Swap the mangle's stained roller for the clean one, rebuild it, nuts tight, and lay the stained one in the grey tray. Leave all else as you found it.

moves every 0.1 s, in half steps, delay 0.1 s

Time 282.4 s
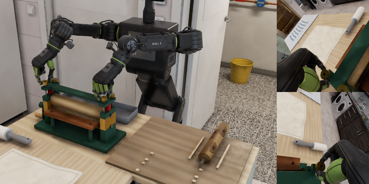C525 R406641572500600501420500440011t516528624i515563626m507545563r490543556l478541551e406607660 L473641537501600498579500561012t515473624i516437625m507455563r490457556l478458551e559597587

Rt500496500i500504500 L501500504500500500500t500504500i500496500
R502498501t499491500i500511500m500500502r500499502l500499501 L502498501501500504500t500506500i500493500m500501503r500501502l500501501
Ri500510500m500499507r500496503l501497503 L502498501503500503500i500493500m500501507r500504504l501502505
R502498501t499497500i499506500m500499509r500498506l501498505 L502498501m500502507r500501505l500501503
Rr500499504 Lm500501507r500501503l501501506
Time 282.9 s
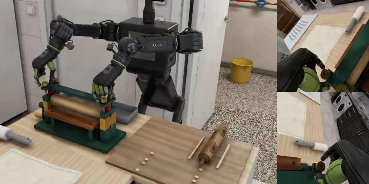C525 R407642572500600500420500440025t515519624i515574626m507544567r490540558l478539553e406607660 L473642536500600499579500561021t515479624i516429625m507456567r490459558l478460554e560597586

Ri500499500m499500505r500500503l500500503 Li499499500m499500505r500499504l501501504
Rr500501504l500501503 Lr500500504
R502498500 Ll500501502
R496498483m500500501l500500502 L498498500m500500501r500500502
R489498466500500498500r500500502 L496498499498500500500r500500502l500500501
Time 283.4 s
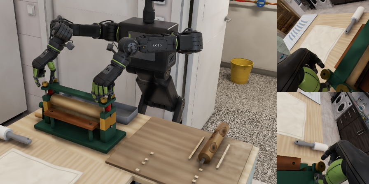C525 R406642571500600500420500440024t515520624i515574626m506543573r490541564l478540558e407607659 L473642536500600499579500561023t515480624i515427625m506457573r490459564l479461559e559597586

R481498464l500500501
R471498474r500499501l501500501 Lr500501501
R466498494t499505499 L500498502
R464498513t498507499 L498498500
R470498530t496507499e479498524 L497496486
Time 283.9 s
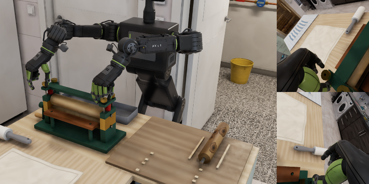C525 R401642564501600500421501439026t520517625i515574626m506543574r490540566l479539559e410608655 L473642535500600499579501561023t515480624i515427625m506457574r490460566l478461559e559598586

R484500543t492505499e472498530 L493496471
R505500544t489499500e476500527 L483496471
R525502535t490492501e485500516 L470496481
R538502513t494488502 L466498496t502495500
R540500494t498486502 L466496513t505494500
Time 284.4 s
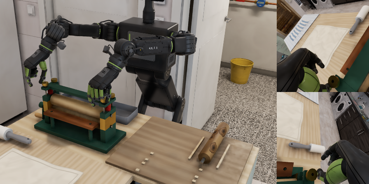C525 R400642572501600499420500440014t510530622i515574626m506543574r490540566l479539559e405607661 L468642529501600499579500561027t510484624i515427625m506457574r490460566l479461559e549601587

R530500478500500500500t502488502 L476498529t508494500
R515498469t508493502 L489500540t510497501
R497498470t511499501 L510502539t510503501
R480498476t511506501 L528502530t506507502e541486498
R469500491t508511500 L538502511t502508501e538490497
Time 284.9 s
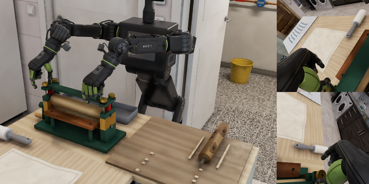C525 R403642565501600500420500440037t513507625i515574626m506543574r490540566l479539559e411607655 L465642536500600498579501561017t519474624i515427625m506457574r490460566l479461559e553598587

R465500509t503515500 L537500493t499507501e528498497
R472500528t498515499 L523498478t496505500
R483500539t494513499 L509498469t494502500
R498502542 L489498472500500500500t493499500
R512502538t485504500 L472496480t494495500
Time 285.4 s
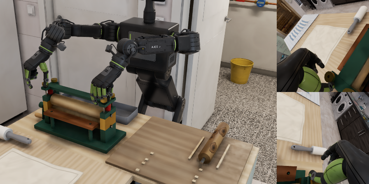C525 R400642567501600499420500440018t533525623i515574626m506543574r490540566l479539559e406608659 L472642530500600499579501561028t518485625i515427625m506457574r490460566l479461559e554599586

R521500526t482498501 L463494499t496495500
R524500513t479490502 L466494519t499494499
R518500498t477486502 L478494534
R504500484t477486501 L490496542t506498500
R484500479t478490499 L508498541t508503501
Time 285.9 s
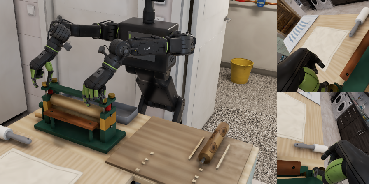C525 R406642567501600499420500440019t519525624i515574626m506543574r490540566l479539559e409607657 L464642531500600499579501561015t508473623i515427625m506457574r490460566l479461559e549599587

R471500484t482494498e518498481 L527502532t508509502
R463502499 L538504513t505512502
R456502515t487506498 L540502494t500514502
R461502532t488512498 L525502477t496512501
R470502545t485516498 L506498468t493507501
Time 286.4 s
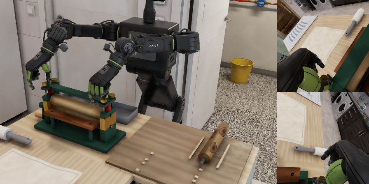C525 R402641564501600499420500440038t517506625i515574626m506543574r490540566l479539559e409607656 L472642535499600499579501561024t521482625i515427625m506457574r490460566l479461559e557599586

R483504547t482518497 L483498473t496500500
R496504542t480521496 L469496485t497496500
R511500520t488525496 L463496499t499494499e454506507
R532498494t506506500 L464498511t503491499e465498509
R532496478t513496503 L478498526t510491500
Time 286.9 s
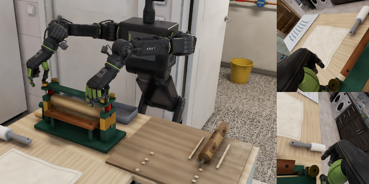C525 R402642571501600499420500441016t500528621i515574626m506543574r490540566l479539559e406608660 L466642529500600499579500561027t506484624i515427625m506457574r490460566l479461559e547600587

R514496472t512493503 L494498541t512495500
R499496469t517496503 L514500540t510501501
R484498471t521503502 L531502525t506503501
R473500482t524512501 L538502503t499503501
R466502496t521521500 L534500487t497503500
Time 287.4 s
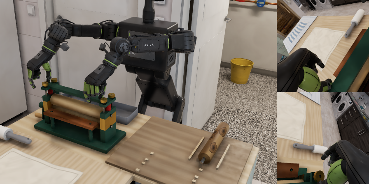C525 R402642566501600500420501439042t510502624i515574626m506543574r490540566l479539559e411608655 L468642537500600498579501561020t519477624i515427625m506457574r490460566l479461559e555598587

R467504518t510525498 L521500476t494503500
R482502537t502518498e472498530 L509500469t492501500
R502498541t496511499e475492533 L489496472t492497500
R519498536t492502500 L475494482t495494499
R537500526t489493502 L467496498
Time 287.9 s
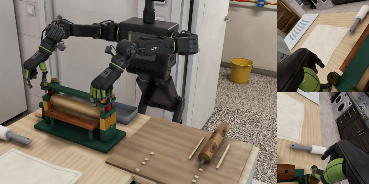C525 R400642569500600499420500440006t532537620i515574626m506543574r490540566l479539559e405607661 L470643529500600499579501561026t512483625i515427625m506457574r490460566l479461559e551600586

R543500516t486484505 L468494514t502495500
R536498512t485475507 L481496532
Rt485466509 L496496542t506499501e507488502
R509500518t482462507 L518496541t505502501
Rt481470502 L531498533t505508501
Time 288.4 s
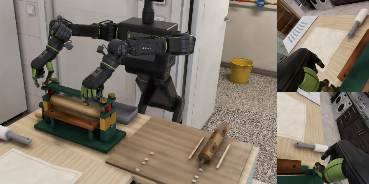C525 R407642571500600499420500440018t520526624i515574626m506543574r490540566l479539559e406606661 L464642534499600499579501561013t513470623i515427625m506457574r490460566l479461559e551598587

Rt496494500 L543502514t502512502
Rt504507500 L549504498t499512501
Rt505511500 L534502496t499508500
L514498499t498503500
Lt498498500
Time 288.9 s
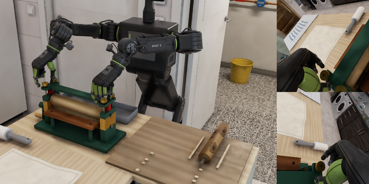C525 R407642571501600500420500440026t514518625i515574626m506543574r490540566l479539559e406607661 L473643536500600499579501561026t517483624i515427625m506457574r490460566l479461559e560597586

hold
hold
hold
R498496482 L500498500t500499500
R491496463 L498498499
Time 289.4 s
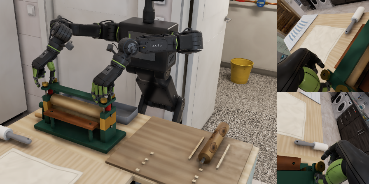C525 R406642571501600499420500440023t515520625i515574626m506543574r490540566l479539559e407607659 L473642536500600499579501561023t515480625i515427625m506457574r490460566l479461559e560597586

R483496463
R473498474
R466498494t500506499
R464498513t498508499 L498498500
R470498530t496507499 L497496486
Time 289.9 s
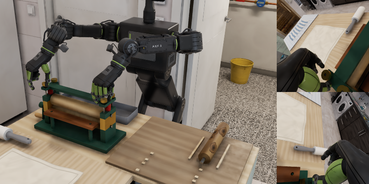C525 R401642564501600499420500440026t521517625i515574626m506543574r490540566l479539559e410607656 L473643535500600499579501561023t515480625i515427625m506457574r490460566l479461559e559598586

R483500541t491505499 L491496473
R504500542t489499500 L481496472498500500500
R525502535t489492501 L472496480
R537502516t493488502 L466496496t502494499
R540500494t498486502e515494484 L466496511t505493499
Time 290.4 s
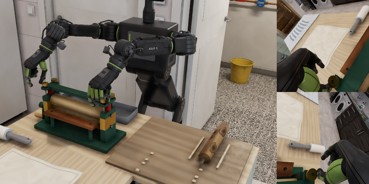C525 R400642572500600499420500440014t511530622i515574626m506543574r490540566l479539559e405608661 L468642529500600498579501561027t510485625i515427625m506457574r490460566l479461559e550601587

R530500478t501488502 L474498527t508493499e481492507
R515498469t507492501 L489500540t510497500e505484503
R495498470t510499501 L510502541t509502501
R480498476t510505501 L528502530t506506502
R468498489t508511500 L537502509t502508502
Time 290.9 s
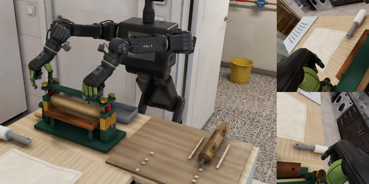C525 R403642566501600500420501440037t512506624i515574626m506543574r490540566l479539559e410607655 L465642536500600498579501561016t519473623i515427625m506457574r490460566l479461559e553597587

R465500507t504516500 L535500491t499506501
R469500526t499517499 L525500477t495506501
R482500537t494515499 L511500468t492504500
R498502540t488514499 L490498469t491499500
R509502537t484511499 L470496479t493496500
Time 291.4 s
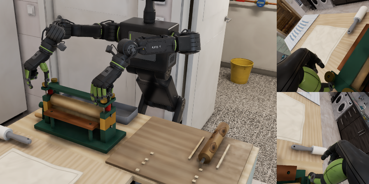C525 R401642567501600499420500440024t532520624i515574626m506543574r490540566l479539559e406608659 L472643530499600499579501562027t518484625i515427625m506457574r490460566l479461559e554600586

R516502525t481506499 L461496499t498496500
R519500512t479500500 L465494517t500496500
R514498497t477495500 L477494532t503496500
R502498485t479492500 L492496543t506498500e509486502
R485498481t480492499 L511498543t507503500
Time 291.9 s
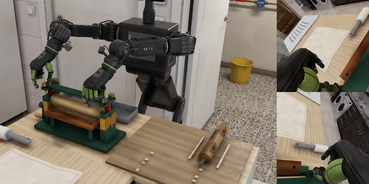C525 R406642567501600499420500440015t519528623i515574626m506543574r490540566l479539559e409607657 L464642531499600498579502561016t510473623i515427625m506457574r490460566l479461559e549599587

R469498485t483494499 L527502534t507508501
R461500500t485498499 L544502518t504512502
R459500517e490502509 L550502504t500513502
R463502534e477498524 L533500500t496511501
R470502547t483507497 Lt496503500
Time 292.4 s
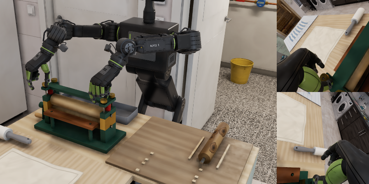C525 R402642564501600499420500440029t519515625i515574626m506543574r490540566l479539559e409607657 L473643536499600498579502561024t519481625i515427625m506457574r490460566l479461559e560597587

R483504549t479507497 L494496508t497498500
R499504548 Lt498496500
R516502539t471501497
R524502531t469495498
R513500519t473500496
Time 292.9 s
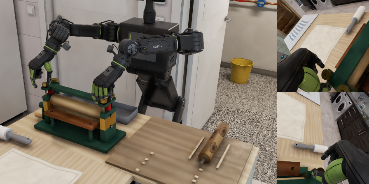C525 R405642571501600499419500441024t510520624i515574626m506543574r490540566l479539559e405607661 L473643536499600498579501561023t515480625i515427625m506457574r490460566l479461559e560597587

Rt501499500
Rt515498503
Rt518499503
hold
hold
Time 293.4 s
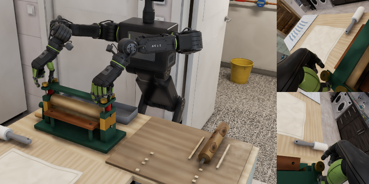C525 R406643571501600500420500440024t512520624i515574626m506543574r490540566l479539559e406607661 L472643536500600498579501561023t515480625i515427625m506457574r490460566l479461559e560597587

R501494506t502500500 L503494505
R503494503 L503494505
hold
R502498501
hold
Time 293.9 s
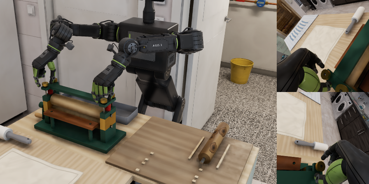C525 R407642572501600499420500440023t515520624i515574626m506543574r490540566l479539559e406607660 L473642536499600498579502561023t515480625i515427625m506457574r490460566l479461559e560597587

hold
R498498482
R491496463
R484496463
R473498476t500502500
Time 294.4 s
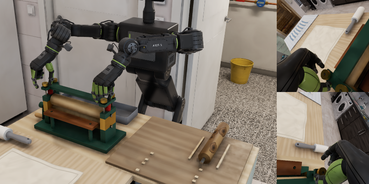C525 R405642566501600500420500440026t516517625i515574626m506543574r490540566l479539559e410607656 L473642536499600498579501561023t515480625i515427625m506457574r490460566l479461559e560597587

R466500494t499504500
R464498511
R472500530t496506499
R484500543t492505499e471500532
R503500545t488500500e476496529
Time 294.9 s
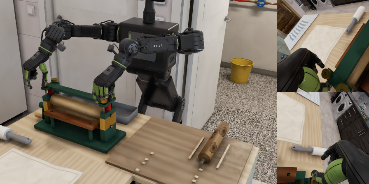C525 R399642567500600499420500440014t524530623i515574626m506543574r490540566l479539559e407608659 L473643536499600499579501561023t515480625i515427625m506457574r490460566l479461559e560597587

R522502538t486492501
R538502519t488485502
R543500498t494481503
R535500477t499484502
R518500465t504490501
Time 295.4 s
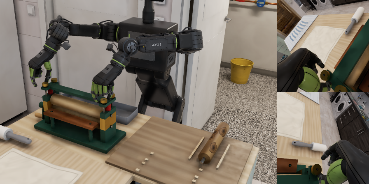C525 R405642570501600499420500440026t507517624i515574626m506543574r490540566l479539559e407607659 L473642537500600498579502561023t515480625i515427625m506457574r490460566l479461559e560597587

R492500469t505496500
R474498480t505500500
R466498496t505505500
R464498513t502509500
R470498530t499512500
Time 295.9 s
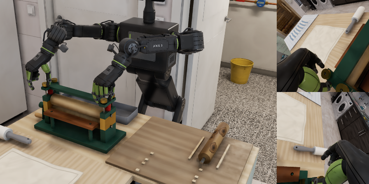C525 R401642564501600499420500440034t521509625i515574626m506543574r490540566l479539559e410608656 L473642536499600498579502561023t515480625i515427625m506457574r490460566l479461559e560597587

R483500539t494514499
R498500542t490514499
R512500538t484512499e484496518
R524502531t481507499e492494510
R531500523t479502500
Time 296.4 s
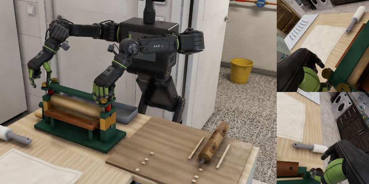C525 R405642570501600499420500440020t526524624i515574626m506543574r490540566l479539559e406607660 L473643536499600499579501561023t515480625i515427625m506457574r490460566l479461559e560596587

R518498514t481502499
Rt487502499
Rt501497500
Rt507495501
hold
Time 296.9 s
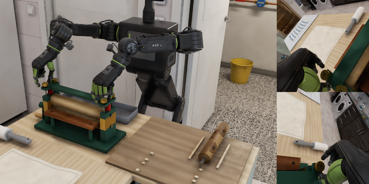C525 R406642572501600499420500440020t510523624i515574626m506543574r490540566l479539559e406607661 L473642536500600498579501561023t515480625i515427625m506457574r490460566l479461559e560597587

Rt505497501
R500496494
R495496472
R488498462
R480500468
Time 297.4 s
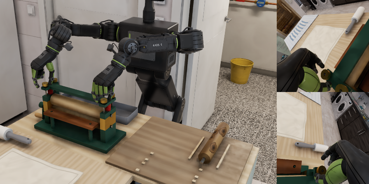C525 R405642566501600500420500440026t515517625i515574626m506543574r490540566l479539559e409607656 L473642537499600498579502561023t515480625i515427625m506457574r490460566l479461559e560596587

R469498485
R464498503t499503499
R468498520t498504499
R478500536t495505499
R494500543t490502499
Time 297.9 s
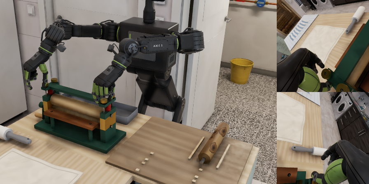C525 R399642566501600499420500440017t524526623i515574626m506543574r490540566l479539559e408608658 L473643536499600498579501561023t515480625i515427625m506457574r490460566l479461559e560596587

R513500542t487496500
R535502533t487488502e491496513
R552500518t491482503
R550500504t497481503
R530498497500498500500t501487502
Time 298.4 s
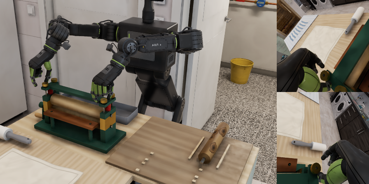C525 R406642572501600499420500440024t509520624i515574626m506543574r490540566l479539559e405607661 L473642537500600498579502561023t515480625i515427625m506457574r490460566l479461559e560596587

Rt505499501
Rt506504500
hold
R501498506t503503500
R502498501 L502496500
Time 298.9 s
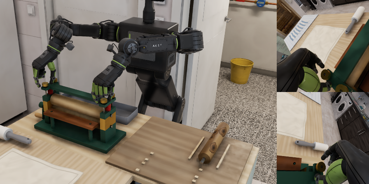C525 R407642572501600499420500440024t514520624i515574626m506543574r490540566l479539559e406607661 L473642537500600498579501561023t515480625i515427625m506457574r490460566l479461559e560597587

R498498482 L500498482
R491498465 L493500463
R483498463 L482500461
R471498474 L470498472
R464498495t499503499 L461498493t501496499
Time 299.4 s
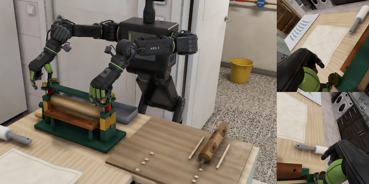C525 R403642564501600500420500440025t517518625i515574626m506543574r490540566l479539559e411607655 L470643528500600499579501561025t513482625i515427625m506457574r490460566l479461559e551600587

R460498514 L460496514
R467498535 L467496535
R477498547t493501500 L479498548t504499500e501486504
R489500538t491496501 L493498539t505502501
Rt493494501 Lt504503501
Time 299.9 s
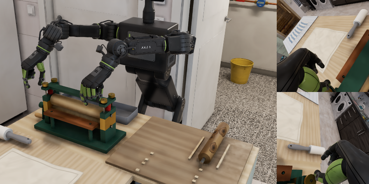C525 R396642570501600499420500440021t515523624i515574626m506543574r490540566l479539559e405608661 L462642535500600498579501561020t515477624i515427625m506457574r490460566l479461559e548598588

Rt499497500 L505500503t500502500
Rt502499500 Lt499501500
L502500500
hold
R501496504 L499496504
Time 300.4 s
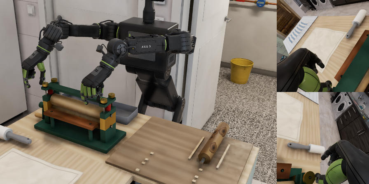C525 R396643570501600499420500440023t514520624i515574626m506543574r490540566l479539559e405608661 L462643534500600498579501561022t516479624i515427625m506457574r490460566l479461559e548598588

R499496504
L500498502
hold
hold
hold
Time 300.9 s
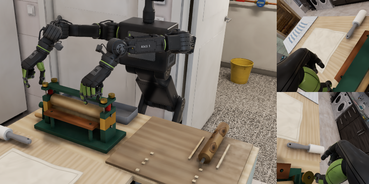C525 R396643570501600499420500440023t514520624i515574626m506543574r490540566l479539559e405608661 L462643534500600498579501561022t516479624i515427625m506457574r490460566l479461559e547599588

R521498511 L522498513
R538498519e496494507 L540498521
R546496509 L548496509
R543494489t502499500 L543496491
R530496472 L530498472t497501500
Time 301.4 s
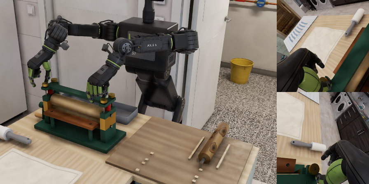C525 R404642572500600499420500440024t513520624i515574626m506543574r490540566l479539559e405607661 L470642536499600498579502561023t518480624i515427625m506457574r490460566l479461559e557597587

R513500462t504501500 L513500462t496500500
R489500464 L490500461t495498500
R471500474t502504500 L470498470t496495500
R464498495 L459498494t499496500
R463498515t499502500 L458496515t500496500
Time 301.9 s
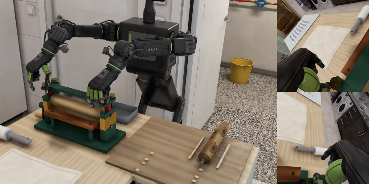C525 R401643563501600500420500440023t518520624i515574626m506543574r490540566l479539559e411608655 L467643528500600499579501561023t512480625i515427625m506457574r490460566l479461559e548601587

R469496534t497501500 L471496534t502498500e481492507
R481498546t494500500 L484498545t503500500e501484504
R492498535t493496500 L496496532
Rt495494500 Lt502502500
Rt499498500 L504500501
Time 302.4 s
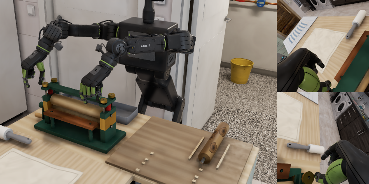C525 R396642570501600499420500440023t514521624i515574626m506543574r490540566l479539559e405608661 L462642535500600498579502561021t515479624i515427625m506457574r490460566l479461559e548598588

Rt501499500
hold
hold
R501496506
hold
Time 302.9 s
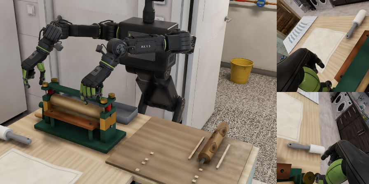C525 R396643570501600499420500440023t515520624i515574626m506543574r490540566l479539559e405608661 L462643535500600498579501561022t515479624i515427625m506457574r490460566l479461559e548598588

hold
hold
R521498511 L520498514
R538498519 L541498523
R546496509e505496495 L553496514
R543494489e518492481 L553496499t499501500
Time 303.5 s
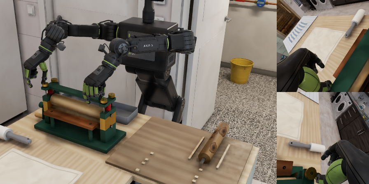C525 R400643572501600499420500440023t514521624i515574626m506543574r490540566l479539559e404608662 L467643537500600498579501561022t516479624i515427625m506457574r490460566l479461559e556596587

R532496471t503499501 L535498493
R513498462
R487500466t504503500
R470500479t502504500
R464498497t500503500
